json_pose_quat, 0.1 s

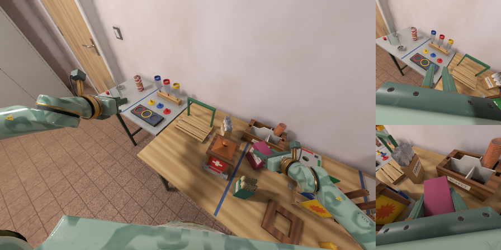R 454 -311 105, 78 25 -57, 31 -95 0, 53. L 486 302 330, 87 -9 -49, -10 -100 0, 19. Base. Head 6 49. Camera 125 8 630, 66 7 -75, 10 -100 0
{"right": {"position": [0.454, -0.311, 0.105], "rotation": [0.073, -0.875, -0.138, -0.457], "gripper": 0.053}, "left": {"position": [0.486, 0.302, 0.330], "rotation": [0.025, 0.862, -0.041, 0.505], "gripper": 0.019}, "base": [0.000, 0.000, 0.000], "head": [0.099, 0.851]}

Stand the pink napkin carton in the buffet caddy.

{"right": {"position": [0.455, -0.311, 0.107], "rotation": [0.072, -0.875, -0.138, -0.458], "gripper": 0.049}}
